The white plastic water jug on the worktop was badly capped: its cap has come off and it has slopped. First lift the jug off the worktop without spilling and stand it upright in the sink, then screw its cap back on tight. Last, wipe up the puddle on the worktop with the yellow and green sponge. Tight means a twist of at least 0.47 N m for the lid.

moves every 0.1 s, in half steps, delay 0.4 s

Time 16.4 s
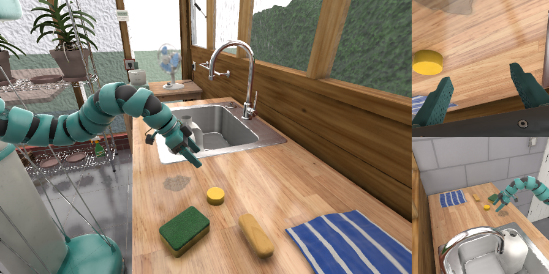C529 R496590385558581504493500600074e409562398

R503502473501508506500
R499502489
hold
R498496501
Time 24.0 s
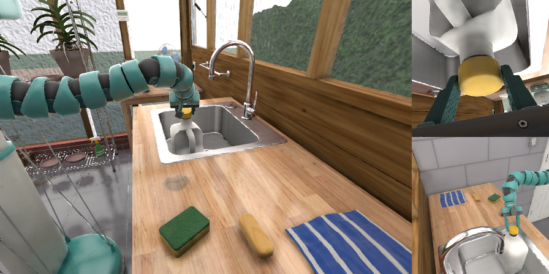C529 R478578455494576565400500491052e433532389

R497506504
R498506508
R497504511497500499500
R497502511490500499500
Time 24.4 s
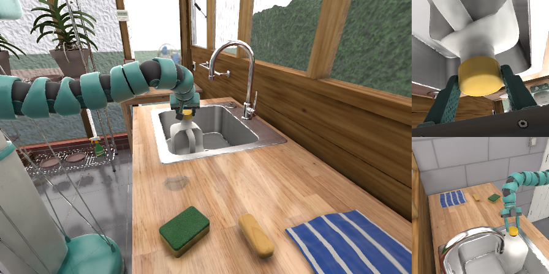C529 R479579455494576565400500491052e433533389

R497500506483500498500
R497500506480500497500
R497502506480500497500
R496506505483500498500
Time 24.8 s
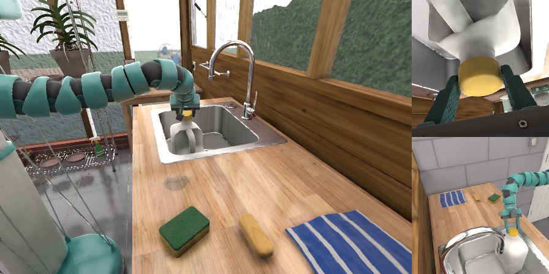C529 R479581456494577563400500491052e433533390

R496508502488500500500
R498508501493502499500
R498508501
R496508502500500500500
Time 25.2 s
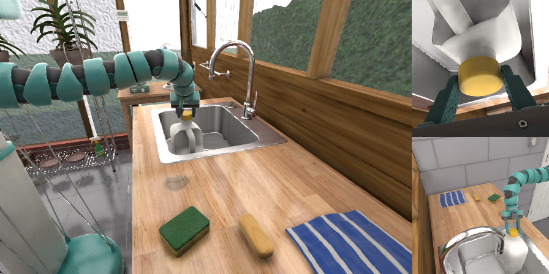C529 R478582457495586551400500490052e434525394

R496510502
R497510504
R497508504
R497510504
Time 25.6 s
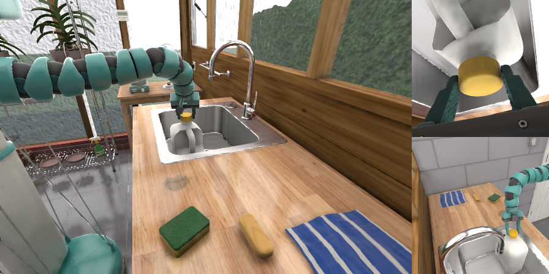C529 R478584457496588548400500491052e434522396

R497514504
R499500503
hold
hold
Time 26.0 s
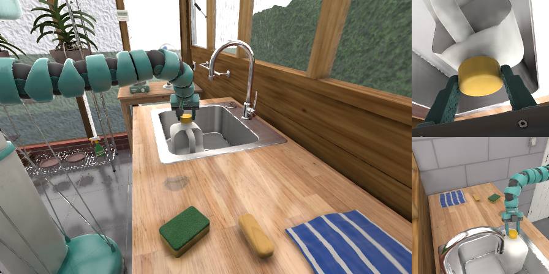C529 R478585457496588548400500491052e435523396

hold
hold
hold
R497500504499512498500
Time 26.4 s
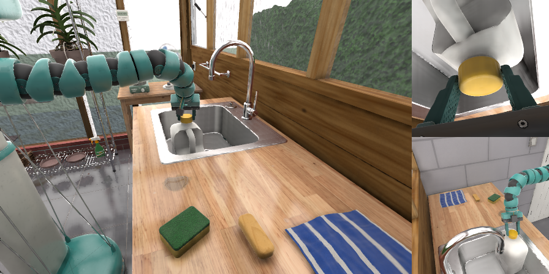C529 R479585457495588548400500491052e435523397

R497500504499524498500
R499500503499538498500
R499502503500546500500
R497504506500534500500
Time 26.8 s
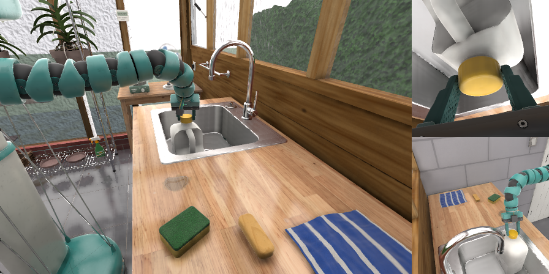C529 R478585457496588548400500492052e435523397

R495504507499518498500
R497502506500512500500
R499494514501508497500
R500488521502506495500
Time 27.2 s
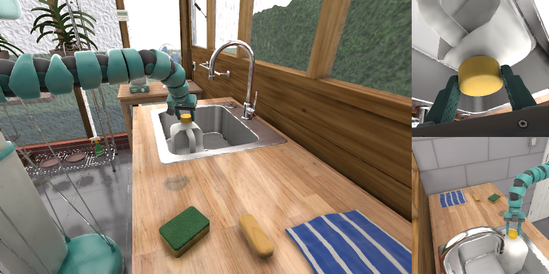C529 R479585457509588547402500519052e429521394

R501492515500508496500e466592537
R497500499502514499500e441644567
R500504487504520500500
R500508466504528503500e445608553
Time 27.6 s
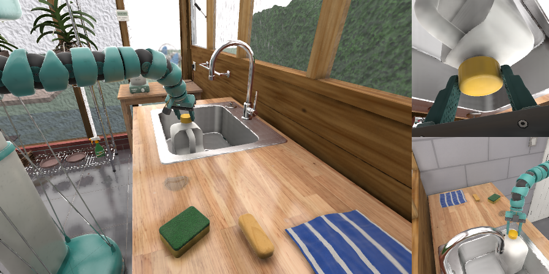C529 R479585457513588546404500527052e427519394

R497514456499532503500e452574545
R495510471495538503500e450550564
R493492488496542502500e455532580
R495494498496546505500e460528586
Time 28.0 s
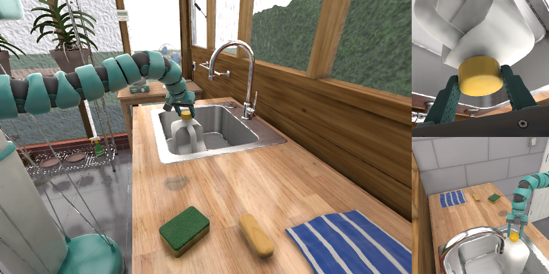C529 R479584462515587547404501528052e423529401

R494496501496552502500e461526583
R496494500496554500500
R497494499497554499500
R498494496497554499500
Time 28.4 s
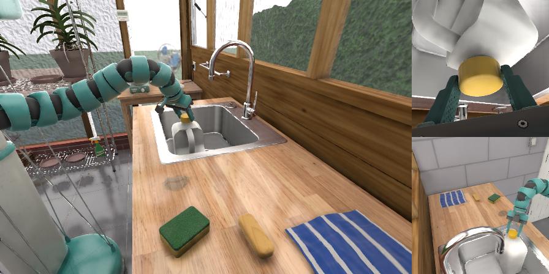C529 R479585457527587542416500554052e411542413

R497494499496554500500
R497494499496556500500
R499494498497556499500
R498494496497554499500
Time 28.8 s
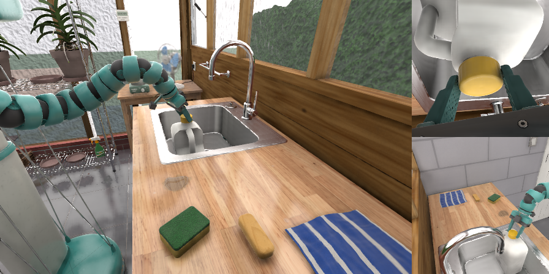C529 R479585457540587528443499582052e403546427

R496494497497554499500
R498492496497554499500
R499494498496554500500
R498492496496556502500
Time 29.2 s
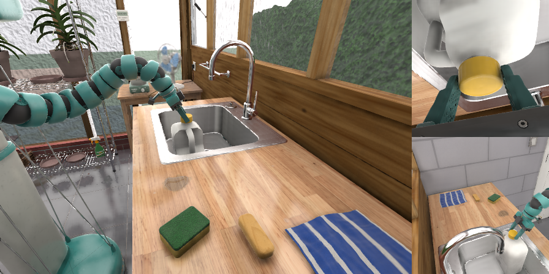C529 R479585457547588513475499597052e398547436

R495492496498556501500
R495492498498554501500
R495492498496554502500
R495490498496548502500
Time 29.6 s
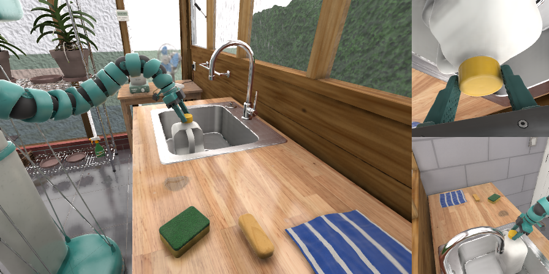C529 R479585457547588491520499598052e400547442

R495490496498538501500
R496500497498524501516
hold
hold
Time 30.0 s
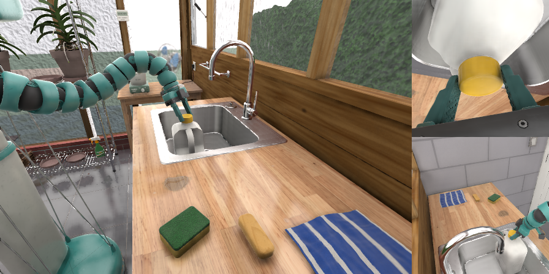C529 R479585457540588474556499583052e406542446

hold
hold
hold
R497500499499492498500
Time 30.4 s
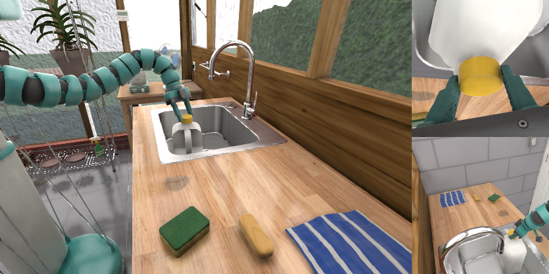C529 R479585456535588468568500573059e411538448

R498500501500476500500
R496500502500456500500
R498498501500438500500
R499498503500426500500
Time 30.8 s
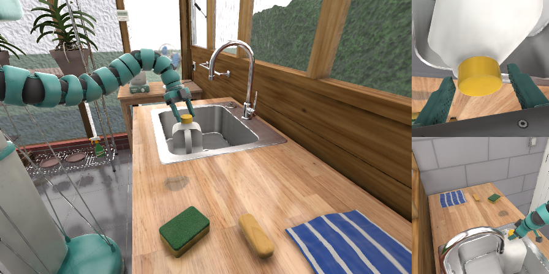C529 R479585456535588468567500574068e411538448

R498498501500422500500
R498500501499422498500e472514465
R499498503499424498500
R499500503500424500500e507504458
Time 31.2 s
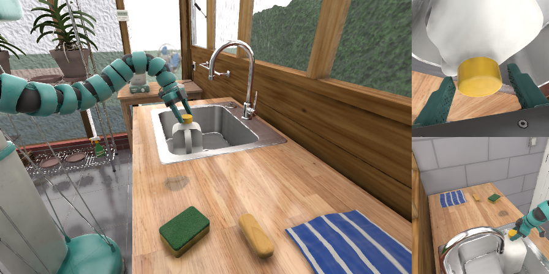C529 R479585456544588482537500593068e404544445

R499496503500422500500
R496500502500422500500
R496500502500422500500
R496498502500422500500
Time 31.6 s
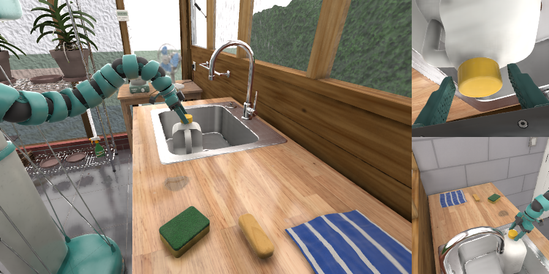C529 R479585457547588509482500598068e398547438

R495498503500422500500
R495498503500424500500
R494500501500428500500e577474412
R493500499501434502500
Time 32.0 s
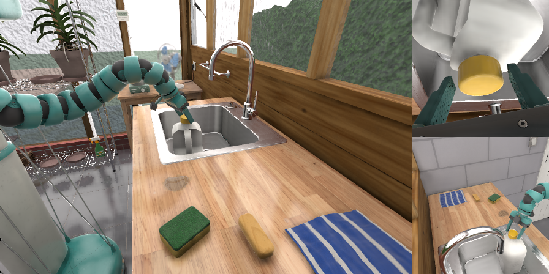C529 R479585457535588533432500573068e404547427

R494498501501440502500
R495498498501448502500
R496496497500462500500
R497494499500476500500
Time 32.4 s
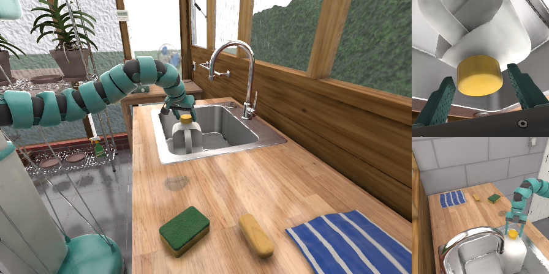C529 R479586458517588545406501533068e418542410

R495498503
R498498501500496500500
hold
hold
